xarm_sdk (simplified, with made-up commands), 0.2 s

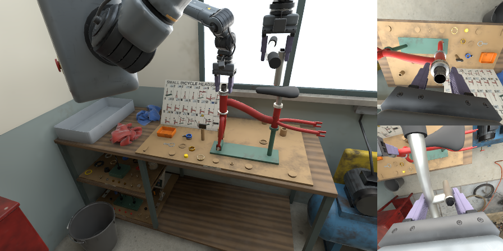R 515 -240 539, 0 0 -100, 64 -77 1, 61. L 508 1 358, 0 0 -100, -51 86 0, 50. Base. Camera -79 -694 698, 42 75 -50, 85 -52 -6
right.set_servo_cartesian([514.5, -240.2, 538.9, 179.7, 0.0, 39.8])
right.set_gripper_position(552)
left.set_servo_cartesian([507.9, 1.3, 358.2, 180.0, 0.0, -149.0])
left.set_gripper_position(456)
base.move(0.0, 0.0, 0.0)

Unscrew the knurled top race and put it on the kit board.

right.set_servo_cartesian([514.8, -240.3, 540.7, 179.8, 0.0, 39.9])
right.set_gripper_position(461)
left.set_servo_cartesian([508.3, 2.1, 358.2, 180.1, 0.1, -149.0])
left.set_gripper_position(311)
base.move(0.1, 0.2, 0.0)
